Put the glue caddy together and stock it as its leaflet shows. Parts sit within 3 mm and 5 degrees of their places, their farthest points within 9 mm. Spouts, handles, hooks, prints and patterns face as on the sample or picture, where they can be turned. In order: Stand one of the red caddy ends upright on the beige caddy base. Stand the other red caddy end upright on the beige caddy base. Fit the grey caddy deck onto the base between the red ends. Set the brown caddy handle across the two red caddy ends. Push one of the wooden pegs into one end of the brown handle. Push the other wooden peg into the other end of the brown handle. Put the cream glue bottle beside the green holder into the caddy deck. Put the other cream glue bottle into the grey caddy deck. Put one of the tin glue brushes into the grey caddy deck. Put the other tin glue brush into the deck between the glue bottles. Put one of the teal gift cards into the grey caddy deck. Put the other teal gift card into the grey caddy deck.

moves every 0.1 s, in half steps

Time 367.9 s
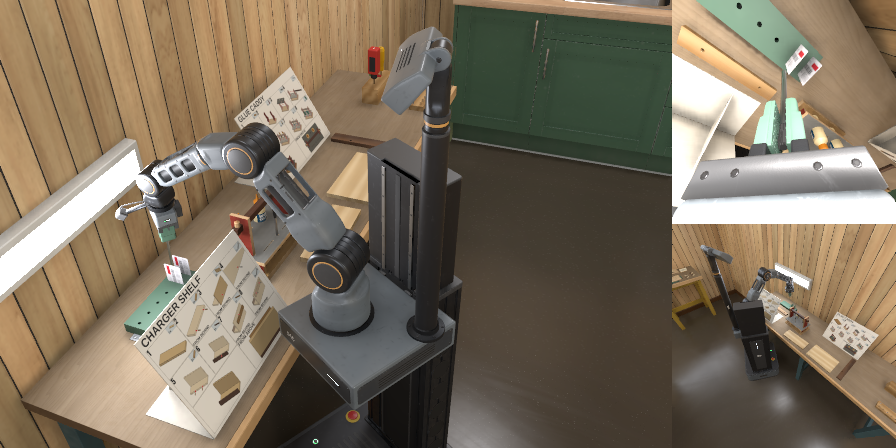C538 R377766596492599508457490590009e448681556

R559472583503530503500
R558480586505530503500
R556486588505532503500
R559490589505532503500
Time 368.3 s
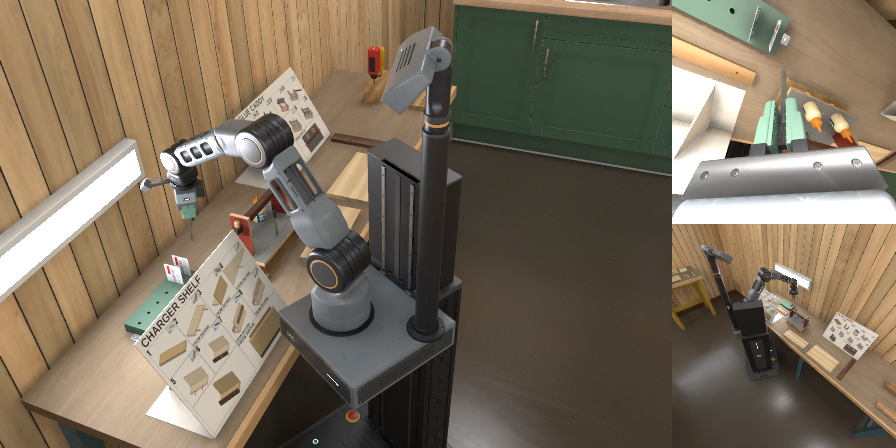C538 R390762615492599512479487597009e455678561

R561494589504532501500
R560496587504532501500
R562500587504532501500
R564504584504532501500
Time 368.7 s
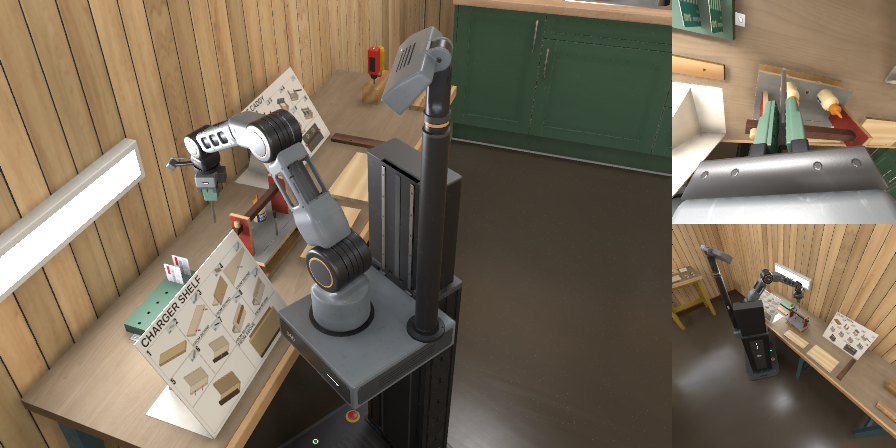C538 R403762633494599516502484599009e459679568

R567510580502534502500
R567516571498534500500
R563526556492534500500
R553534537485532499500
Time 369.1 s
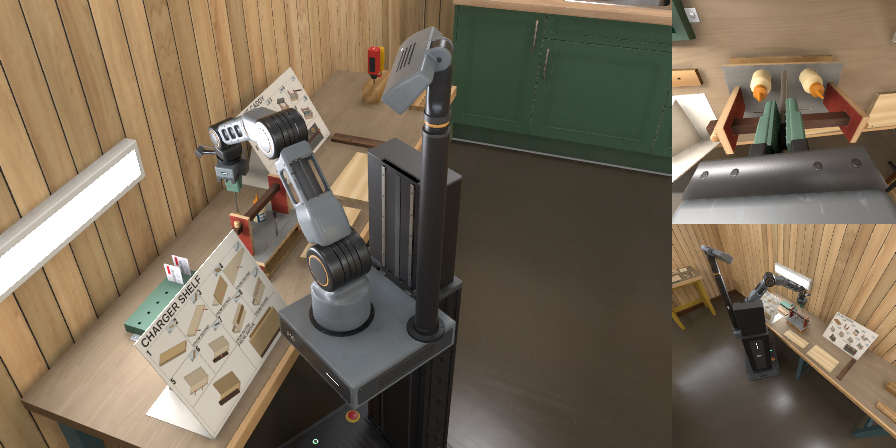C538 R416766647497599513527488596009e463682576

R539538518483528498500
R524538505485522497500
R510530498487514499500
R503524497491510498500
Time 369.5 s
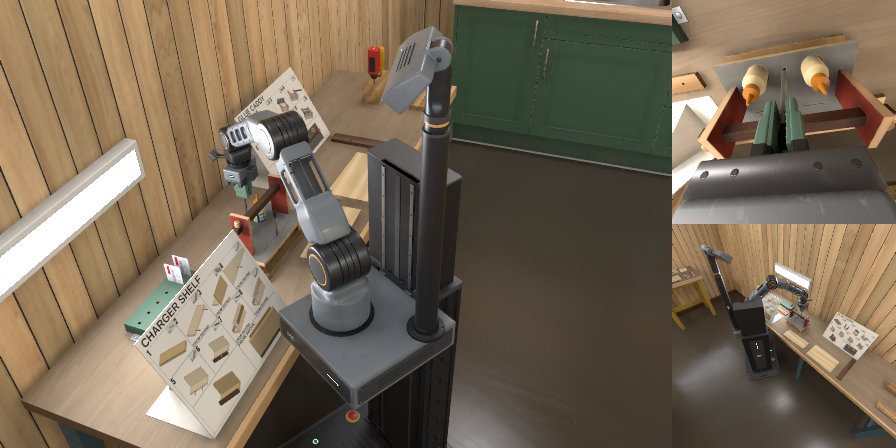C538 R421773648500600503540497592009e463687582

hold
R500504500498502500500
hold
hold
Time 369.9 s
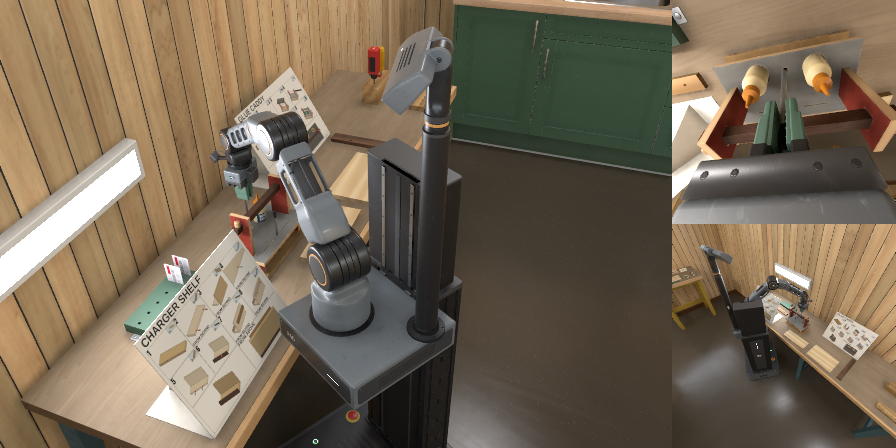C538 R421774648500600502542499591009e462688583

R504510499
R508522500500498498500
R506524501
R502520502
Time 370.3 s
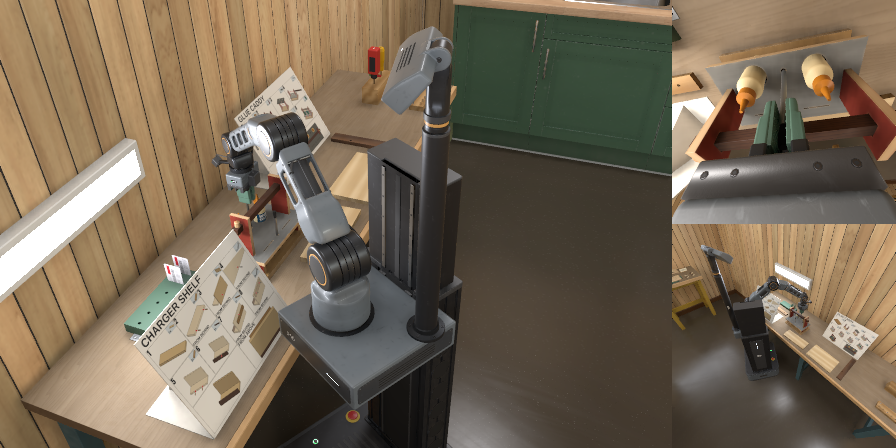C538 R422778649501600501541499591009e462689584

R500516500500500500500
R500514500
R500508500
hold
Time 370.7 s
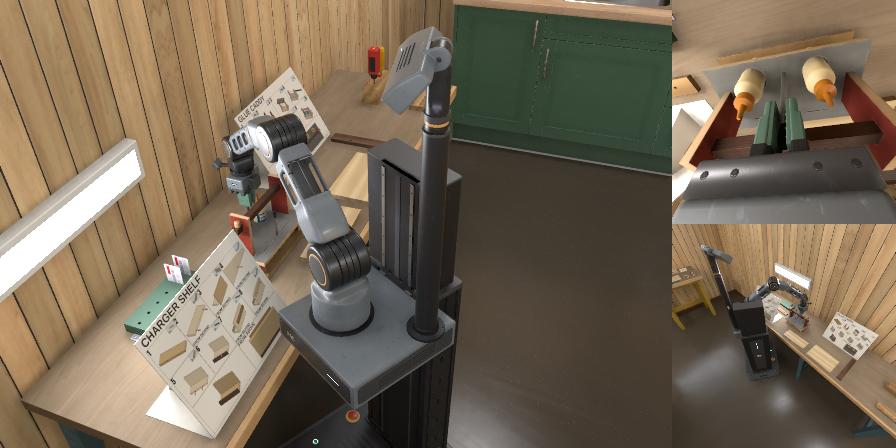C538 R422781649501600501541499591009e461690585

hold
R500514498
R500530498500500498500
R500538500
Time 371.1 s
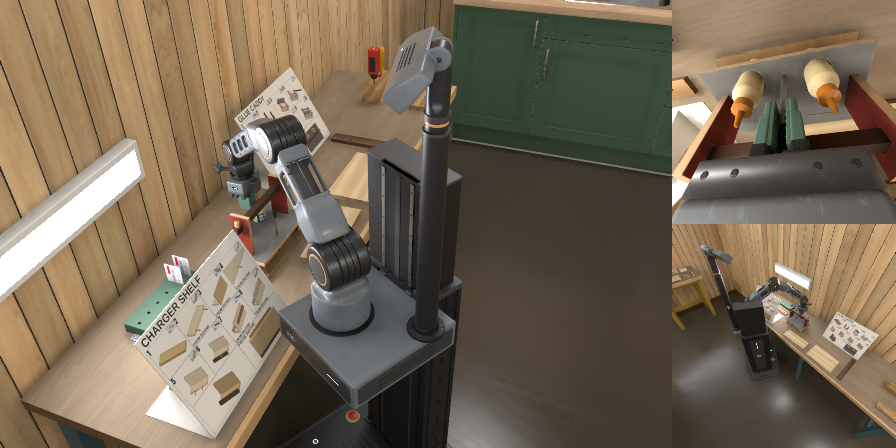C538 R422785648502600501541498591009e461691585

R500538500500500498500
R502534500
R500528500
R500520500
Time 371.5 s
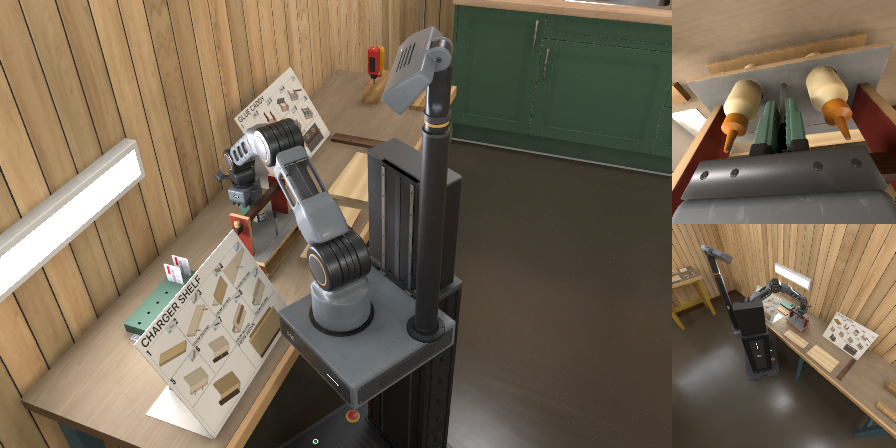C538 R422792648502600501541498591009e459695588

R500514500
R500508500
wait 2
R500500500500500500510
R500500500500500500509
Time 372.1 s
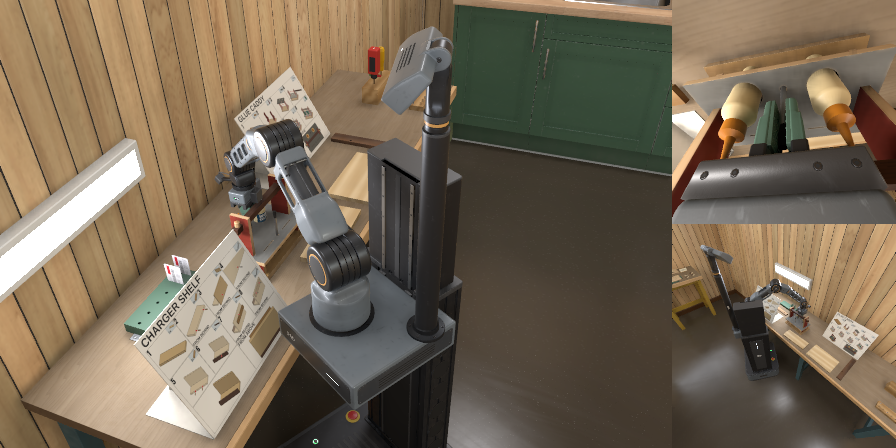C538 R422793649502600501541498591009e459696588

hold
hold
hold
hold
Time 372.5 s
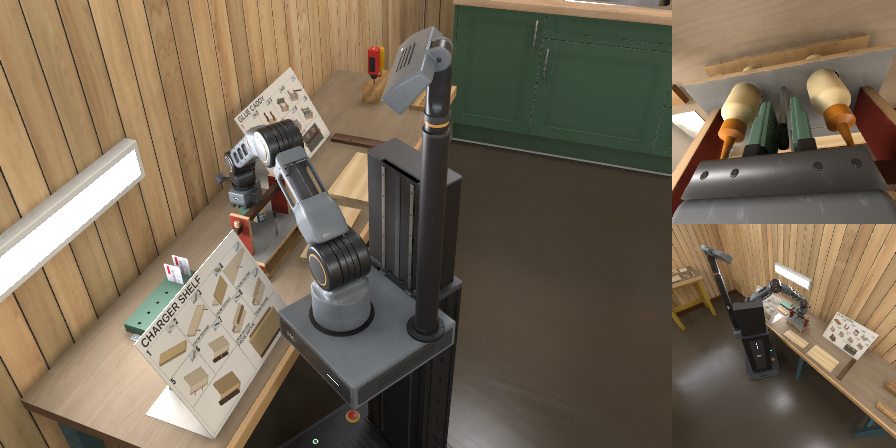C538 R422793649502600501541498591018e459696588

R500498500
R500486500
R500472500
R498460500
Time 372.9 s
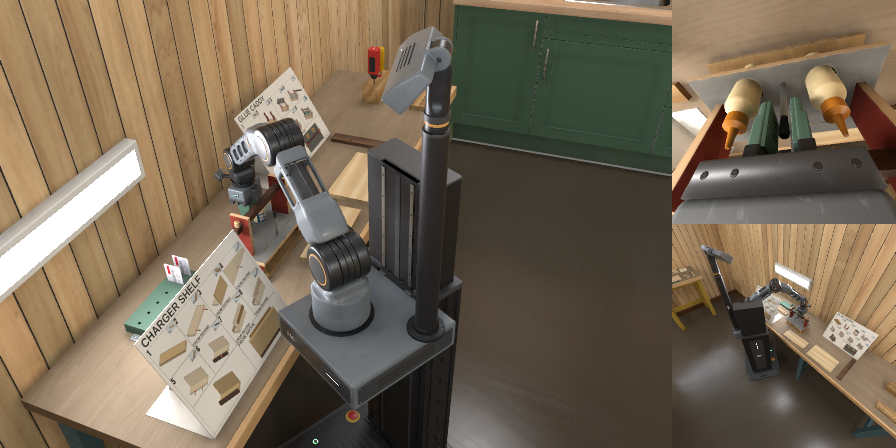C538 R422789649502600501541498591018e459694587

R498456500
R498462500
R500472500
R500486500
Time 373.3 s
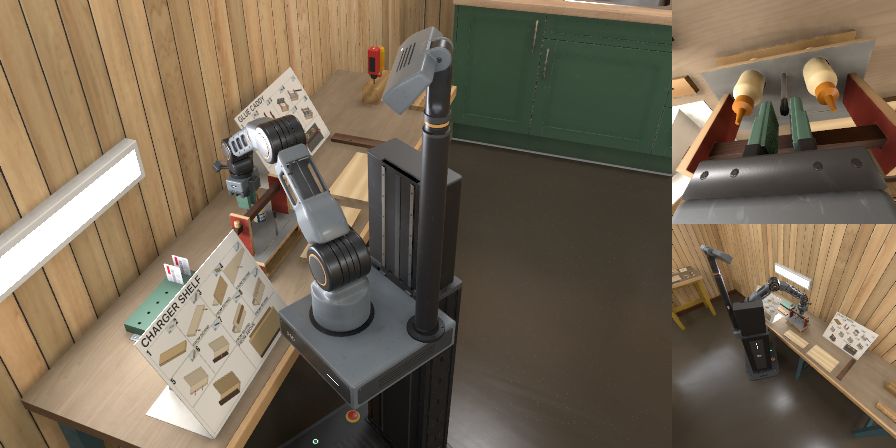C538 R422782649502600501541498591018e461691585

hold
hold
R492484500498494500540
R483466498497486503540
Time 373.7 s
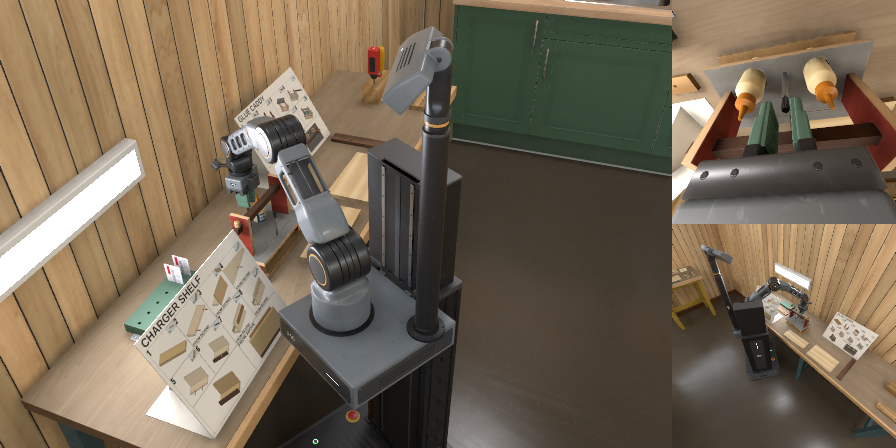C538 R421780649502600500538499592018e461691585

R472456496497476505540
R465458491497468505540
R458468485497464505540
R454482479497462507540
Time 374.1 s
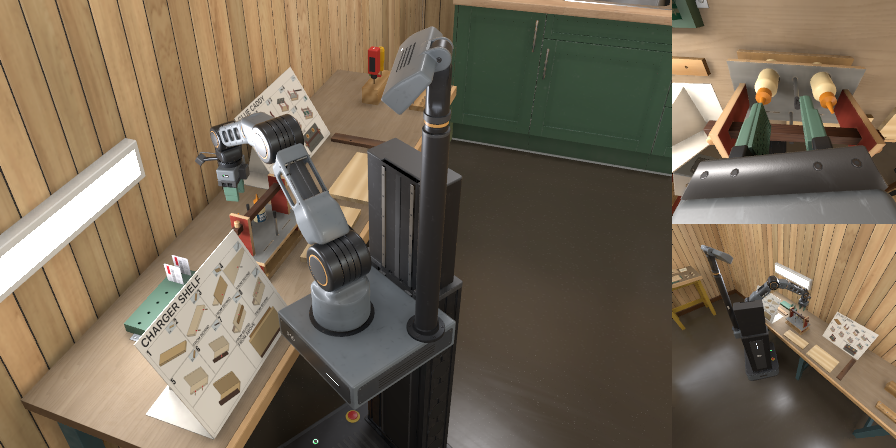C538 R413772646499600498516502599041e459690583

R454494475495462507500
R455502471495462507500
R454510469497462505500
R454512467497462505500
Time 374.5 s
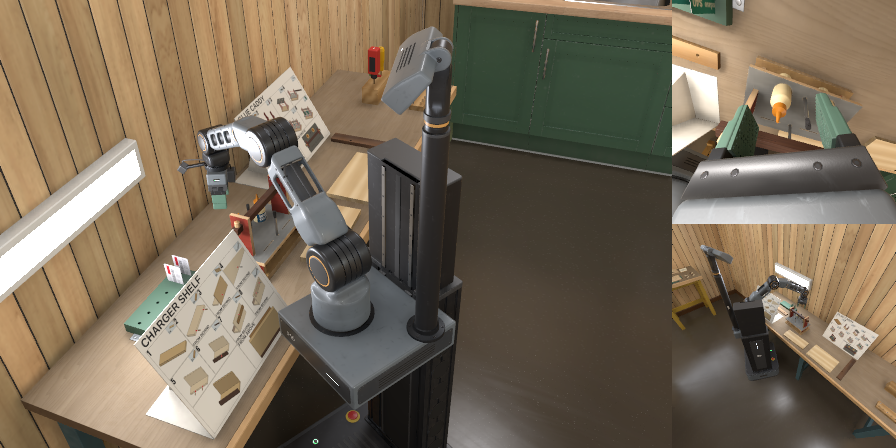C538 R403773640496600495488505599068e456691581

R453514465497462507500
R455514465497462507500
R457516462497464507500
R457518462497464507500
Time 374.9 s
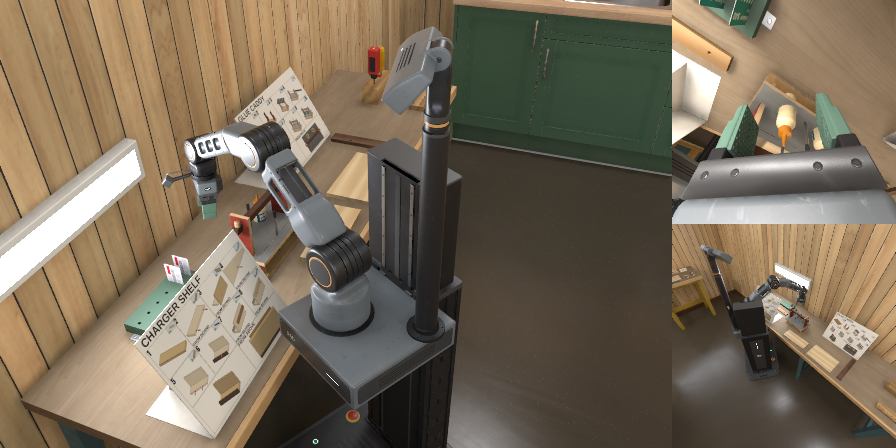C538 R394776632493599491461505592068e451693580

R459518462497462507500
R459518462497462507500
R459518462497462507500
R461520462497462507500
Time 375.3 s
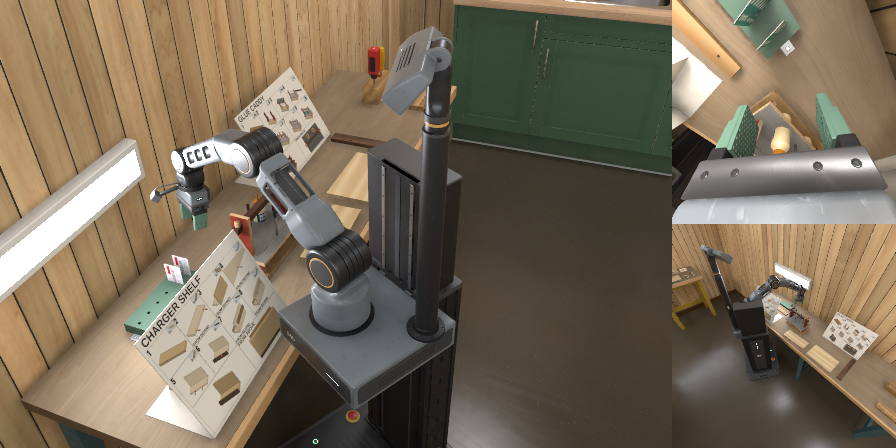C538 R385780624492599487437505577068e447695578

R463522463497464507500
R466524465499464506500
R466528467500462508500
R471532470500464508500
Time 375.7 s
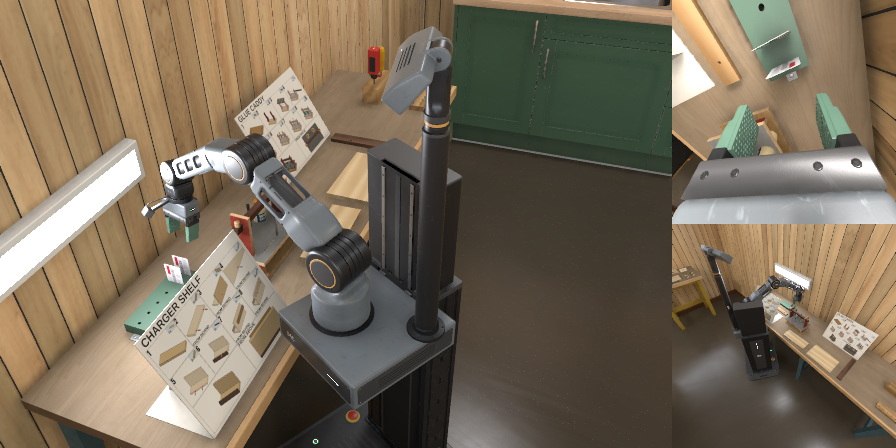C538 R378786617491598485418501557068e442698576

R481534478499468506500
R486532485499472504500
R492528490499480504500
R496522493499486504500
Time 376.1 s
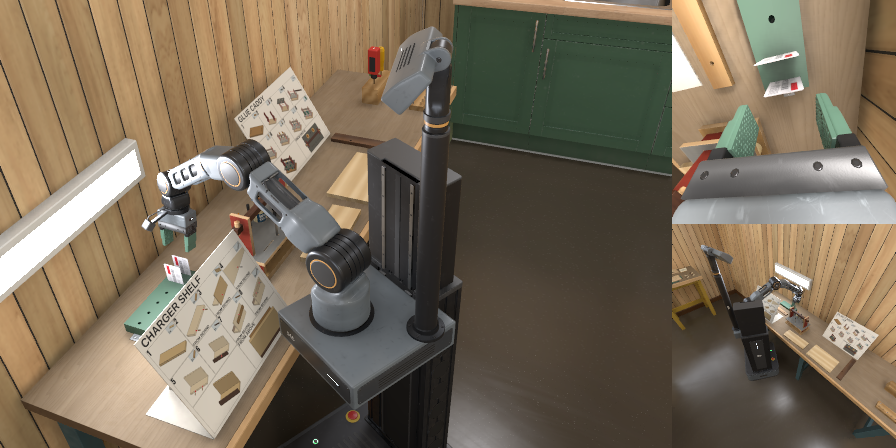C538 R375792613491598482409499541068e439702576

R500512498
R500504500500498500500
hold
hold
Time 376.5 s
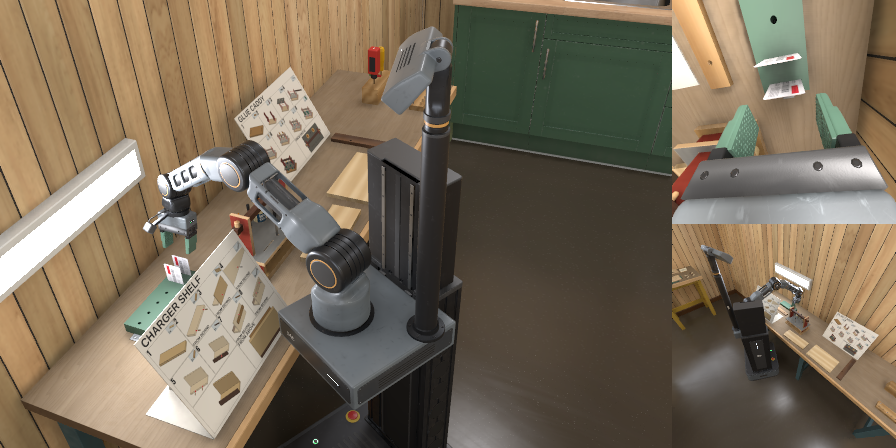C538 R375793613491598482408499539068e439703577

R500514500
R500528498
R499538496
R499538496
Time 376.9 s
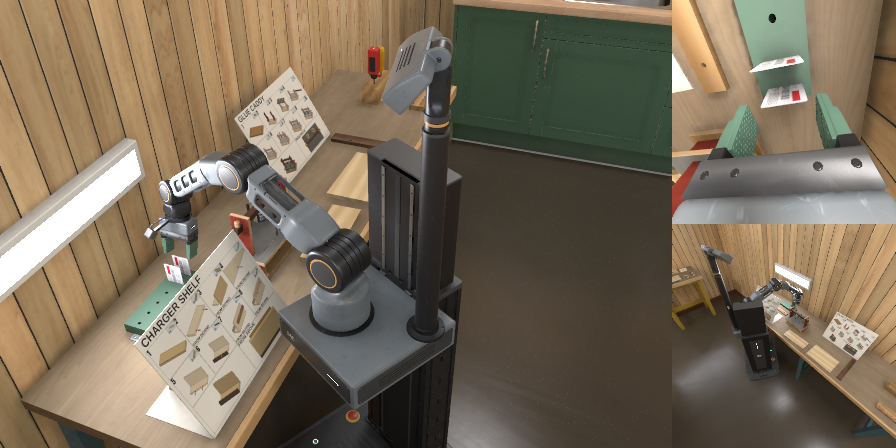C538 R375799613491598482408499539068e438705577

R497532497
R497522497
R500510498
hold
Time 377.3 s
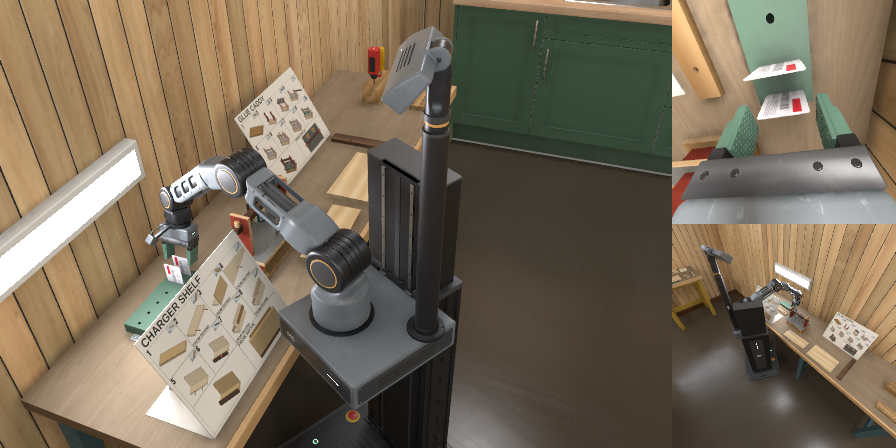C538 R375803612491598482408499539068e436708578

hold
R500500500500500500497
hold
hold
hold
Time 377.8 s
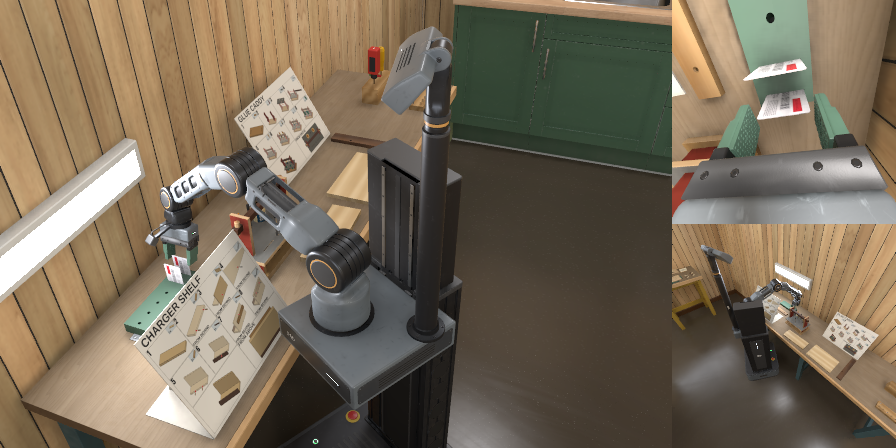C538 R375803612491598482408499539065e436708578

R500500500500500500497
hold
R500500500500500500497
hold
